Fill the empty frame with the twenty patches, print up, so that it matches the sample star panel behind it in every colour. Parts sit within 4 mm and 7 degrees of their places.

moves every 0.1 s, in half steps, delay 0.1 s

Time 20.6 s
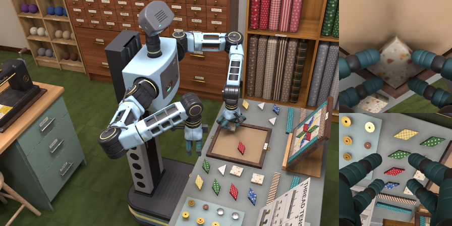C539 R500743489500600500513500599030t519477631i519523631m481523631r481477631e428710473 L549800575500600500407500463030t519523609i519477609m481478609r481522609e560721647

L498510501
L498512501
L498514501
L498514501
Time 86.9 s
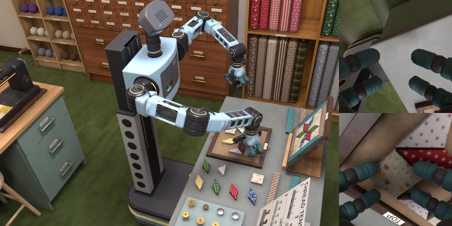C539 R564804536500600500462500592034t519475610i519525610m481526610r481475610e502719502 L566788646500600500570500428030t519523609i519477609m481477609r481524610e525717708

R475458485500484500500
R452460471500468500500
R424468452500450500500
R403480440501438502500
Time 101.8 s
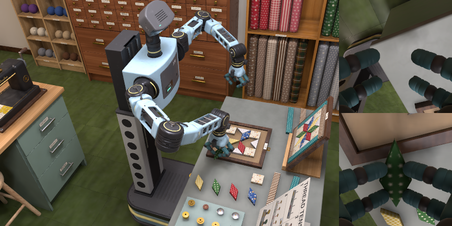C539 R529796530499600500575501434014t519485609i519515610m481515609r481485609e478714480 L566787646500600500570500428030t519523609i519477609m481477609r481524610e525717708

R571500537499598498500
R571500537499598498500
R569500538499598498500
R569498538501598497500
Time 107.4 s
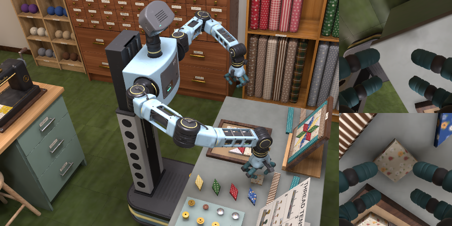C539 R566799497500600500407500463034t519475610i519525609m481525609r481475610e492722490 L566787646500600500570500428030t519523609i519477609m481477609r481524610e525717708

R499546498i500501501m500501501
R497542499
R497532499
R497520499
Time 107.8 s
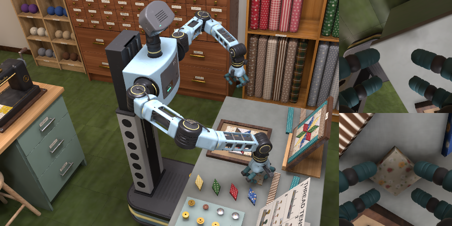C539 R566806497500600500407500463036t519474610i519526610m481526611r481474610e494725492 L566788646500600500570500428030t519523609i519477609m481477609r481524610e525717708

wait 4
Rt500503499i500496499m500497499r500504499
hold
Rt500503499
Rt500506499i500495499m500497499r500505499
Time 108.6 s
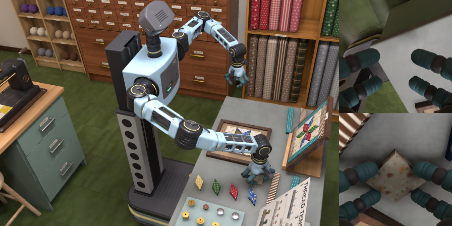C539 R566808497500600500407500463031t519476610i519524610m481525610r481476610e494727493 L566788646500600500570500428030t519523609i519477609m481477609r481524610e525717709

Ri500494499r500506499
Rt500505499m500494499r500503499
Rt500501499i500498499m500498499r500502499
Rt500503498i500495497m500495497r500505497
Rt500505496i500492495m500493495r500508495
Rt500505497m500493496
R497492499t500504497i500494496m500494496r500506496
R497478499t500504498m500494497
R494460506
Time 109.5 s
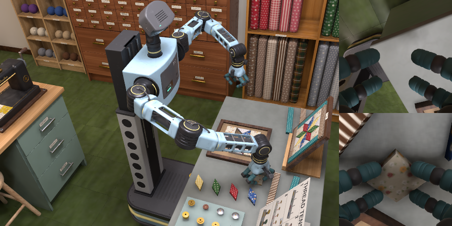C539 R566808497500600500407500463028t519479609i519523610m481524610r481478610e494726493 L566788646500600500570500428030t519523609i519477609m481477609r481524610e525717708

R487444517r500506497
R474442539
R462448560i500493496m500493497r500507497e482460478
R447464583t500505498i500492496m500492496r500507496
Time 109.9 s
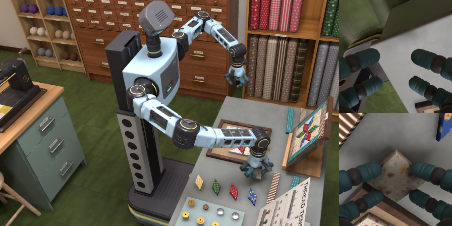C539 R564800501500600500407500463028t519479609i519523610m481524610r481478610e492722490 L566788646500600500570500428030t519523609i519477609m481477609r481524610e525717708

R438478598t500505497i500491495r500508495
R432490609
R430496612501500502500
R428500613r500508496
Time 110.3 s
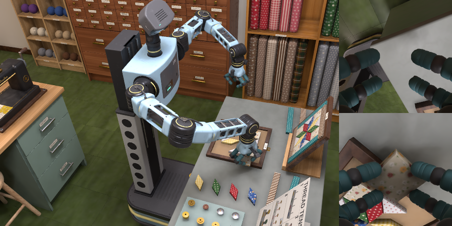C539 R555796517501600499407500463028t519479609i519523610m481524610r481478609e488717486 L566788646500600500570500428030t519523609i519477609m481477609r481524610e525716708

R427500614
R428504613
R432508609
R441514592
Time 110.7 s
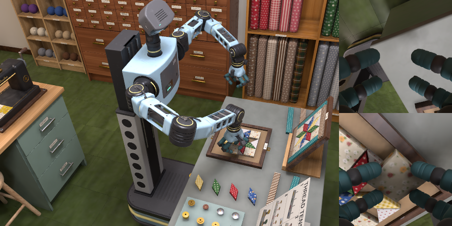C539 R543796536501600499407500463028t519479609i519523610m481524610r481478609e489716487 L566788646500600500570500428030t519523609i519477609m481477609r481524610e525716708

R456520566e521508520
R473520540e517504516
Rt500504498i500493497m500494497r500506497e511500510
hold
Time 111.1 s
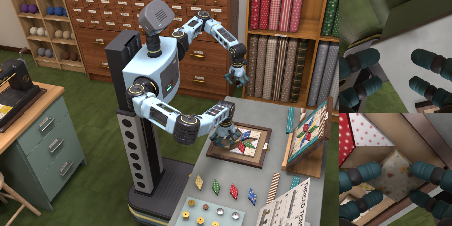C539 R537799547500600499407500463028t519479609i519523610m481524610r481478609e493717490 L566788646500600500570500428030t519523609i519477609m481477609r481524610e525717708

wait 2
R497500499
hold
R497502499
R497506499
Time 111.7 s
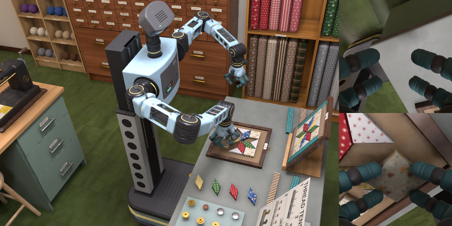C539 R537800547500600500407500463028t519479609i519523610m481524610r481478609e493717491 L566788646500600500570500428030t519523609i519477609m481477609r481524610e525717708

R498510501
R498512501
R498512501
R497512499
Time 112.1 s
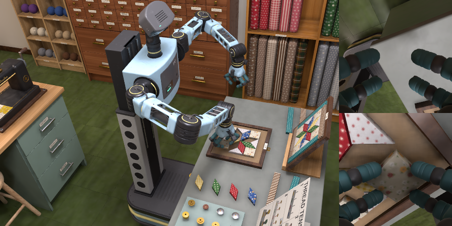C539 R537801548500600500407500463028t519479609i519523610m481524610r481478609e494718491 L566788646500600500570500428030t519523609i519477609m481477609r481524610e525717708

R497512499
R497512499
R497512499
R497510499
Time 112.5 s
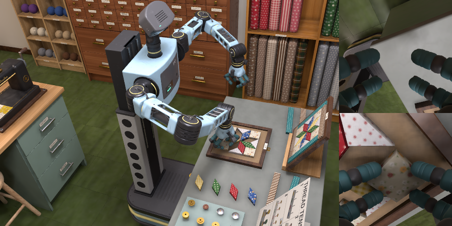C539 R537804548500600500407500463028t519479609i519523610m481524610r481478609e494719491 L566788646500600500570500428030t519523609i519477609m481477609r481524610e525717708

hold
hold
R499500498
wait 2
R497500499
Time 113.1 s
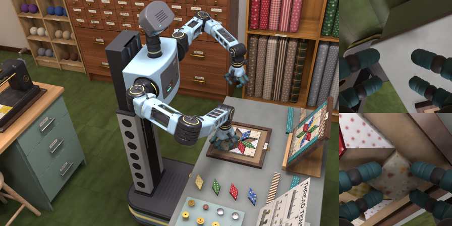C539 R537805547500600500407500463028t519479609i519523610m481524610r481478609e494720491 L566788646500600500570500428030t519523609i519477609m481477609r481524610e525717708

Rt500502499i500496498m500497498r500503498
R497498499t500501500i500501500m500501500r500501500
Rt500498500i500502500m500502500r500498500
Rt500496501i500504501m500503502r500496501
Ri500503501
Rm500501501
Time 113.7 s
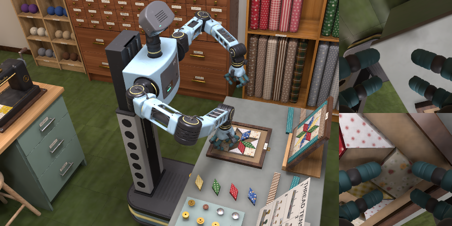C539 R537805548500600500407500463031t519477609i519524610m481525610r481477610e494720491 L566788646500600500570500428030t519523609i519477609m481477609r481524610e525717708

Rm500500499r500499500
Rt500499500i500500499
hold
R497498499
R497488499
R497472499
R495460484500502500500
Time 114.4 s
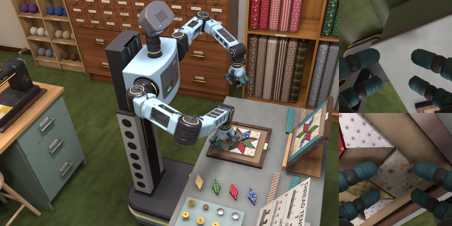C539 R537804548500600500407500463035t519474610i519525610m481526610r481474610e494720491 L566788646500600500570500428030t519523609i519477609m481477609r481524610e525717708

R487456459500506500500
R477464427500512500500
R469474395500518500500
R463486373500524500500
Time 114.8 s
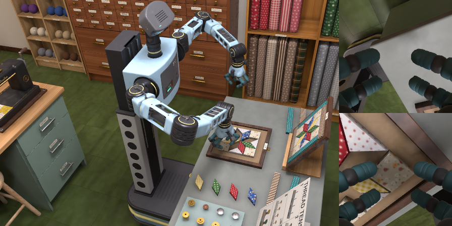C539 R535798542500600500406500466035t519474610i519525610m481526610r481474610e489716487 L566788646500600500570500428030t519523609i519477609m481477609r481524610e525717708

R461492362500526500500
R459498359498526501500
R457500360498526501500e395496458
R458502362498526501500e403496470
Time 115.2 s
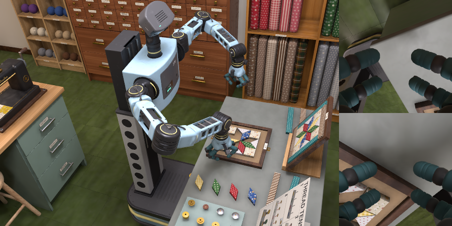C539 R529796521501600500402501479035t519474610i519525610m481526610r481474610e472715476 L566787646500600500570500428030t519523609i519477609m481477609r481524610e525717708

R460504363498526501500e409496478
R464508379498522501500
R472512407498518501500
R481514441498512501500
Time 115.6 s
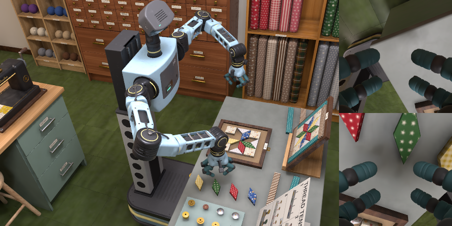C539 R522796498500600500400500494035t519474610i519525610m481526610r481474610e455715472 L566787646500600500570500428030t519523609i519477609m481477609r481524610e525717708

hold
R496504489
hold
hold
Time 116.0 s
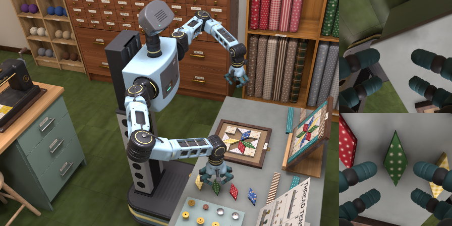C539 R520798491500600500400500499035t519474610i519525610m481526610r481474610e451715471 L566787646500600500570500428030t519523609i519477609m481477609r481524610e525717708

hold
R500510500t500503499i500497499m500497499r500503499
R498524501t500502499
R497538499t500503499
R497546499t500502499i500497499m500497499r500503499
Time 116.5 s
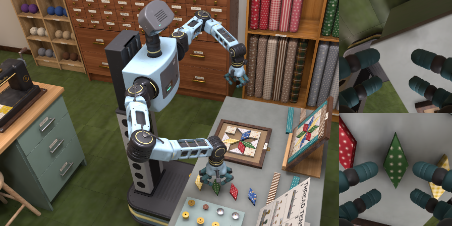C539 R520800491500600500400500499032t519476609i519524609m481524609r481476610e452716471 L566787646500600500570500428030t519523609i519477609m481477609r481524610e525717708

R498542501t500501500i500499500m500499500r500501500
R498532501
R498518501
hold
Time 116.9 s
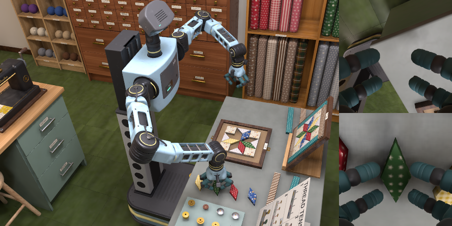C539 R520807490500600500400500499028t519477609i519522609m481522609r481478609e454718472 L566787645500600500570500428030t519523609i519477609m481477609r481524610e525717708

hold
hold
R498502501t500505500i500495500m500495500r500505500
hold
Rt500505500m500495500r500505500
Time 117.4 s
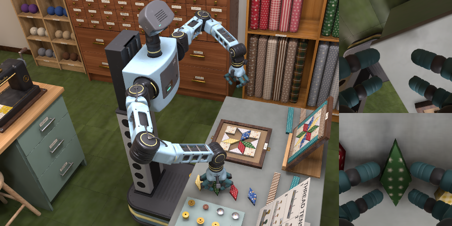C539 R520808491500600500400500499027t519478609i519522609m481522609r481478609e454718472 L566787646500600500570500428030t519523609i519477609m481477609r481524610e525717708

Rt500505500i500495500m500495500r500505500
Rt500505500i500495500m500495500r500505500
Rt500505500m500495500r500505500
Rt500501500i500499500m500499500r500501500
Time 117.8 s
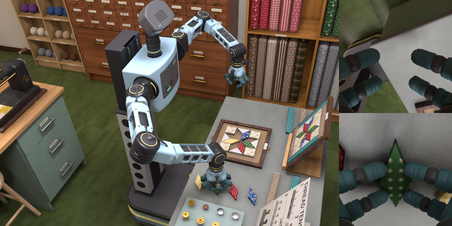C539 R520808491500600500400500499015t519485609i519516609m481516609r481484609e455718472 L566787646500600500570500428030t519523609i519477609m481477609r481524610e525717708

Rt500502498i500497498m500497498r500503498
Rt500503497i500494496m500494496r500505496
Rt500504496m500494495r500506495
Ri500493495m500493495r500507495
R497498499
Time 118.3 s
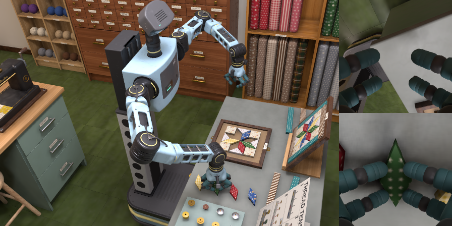C539 R520808491500600500400500499014t519485609i519516609m481516609r481485609e455718472 L566787646500600500570500428030t519523609i519477609m481477609r481524610e525717708

R497482499
R499464503
R506446517502496499500
R513438537502490499500
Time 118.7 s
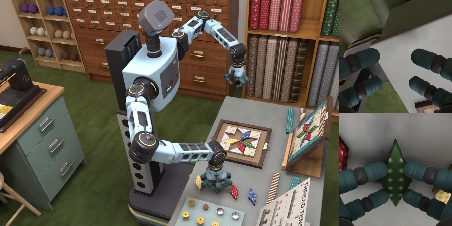C539 R520805491500600500400500499014t519485609i519516609m481516609r481485609e454718472 L566787645500600500570500428030t519523609i519477609m481477609r481524610e525717708

R525446569500480500500e535482504
R536460598500470500500e565484515
R543478621500464500500e593486523
R546490631500460500500
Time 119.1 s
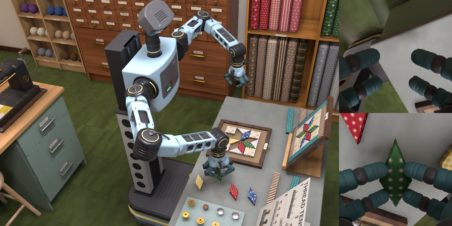C539 R525797502500600500401500487014t519485609i519516609m481516609r481485609e458715472 L566787646500600500570500428030t519523609i519477609m481477609r481524610e525717708

R548494634500460500500
R547498635500460500500
R547498635502460499500
R547500635502460499500
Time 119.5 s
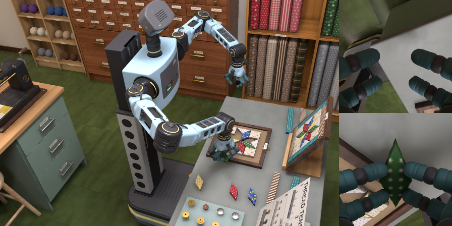C539 R533796524500600499407499464014t519485609i519516609m481516609r481485609e476714478 L566787646500600500570500428030t519523609i519477609m481477609r481524610e525717708

R547498635502460499500e600504577
R547500635502460499500
R546504631502460499500
R544508623502462499500
